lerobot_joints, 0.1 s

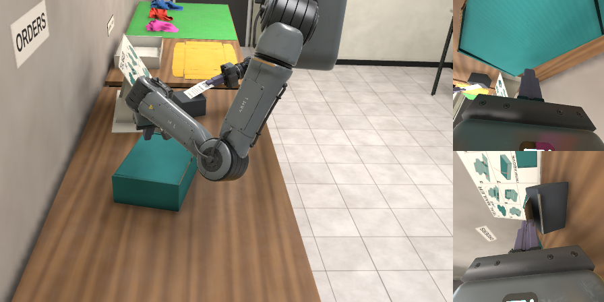R joints -9 55 -48 33 66 67 9, 309 -599 114, 81 53 -26, -21 -14 -97, 0. L joints 17 19 -33 108 -73 -52 57, 420 11 175, 27 -45 -85, 86 51 0, 0. Torso joints 549. Base. Camera 79 1286 863, 7 -87 -49, -99 -10 5
{"right_j1.pos": -9.1, "right_j2.pos": 55.3, "right_j3.pos": -48.1, "right_j4.pos": 32.6, "right_j5.pos": 65.7, "right_j6.pos": 67.2, "right_j7.pos": 8.5, "right_grip.pos": 0, "left_j1.pos": 16.5, "left_j2.pos": 19.2, "left_j3.pos": -33.4, "left_j4.pos": 107.7, "left_j5.pos": -73.0, "left_j6.pos": -51.9, "left_j7.pos": 57.3, "left_grip.pos": 0, "t1.pos": 549.1, "forward.pos": 0.0, "left.pos": 0.0, "turn_left.pos": 0.0}

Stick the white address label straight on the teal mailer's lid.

{"right_j1.pos": -10.8, "right_j2.pos": 58.1, "right_j3.pos": -51.3, "right_j4.pos": 37.2, "right_j5.pos": 67.6, "right_j6.pos": 62.2, "right_j7.pos": 8.7, "right_grip.pos": 0, "left_j1.pos": 16.6, "left_j2.pos": 19.1, "left_j3.pos": -33.4, "left_j4.pos": 107.7, "left_j5.pos": -73.0, "left_j6.pos": -51.9, "left_j7.pos": 57.3, "left_grip.pos": 0, "t1.pos": 548.9, "forward.pos": 0.0, "left.pos": 0.0, "turn_left.pos": 0.0}
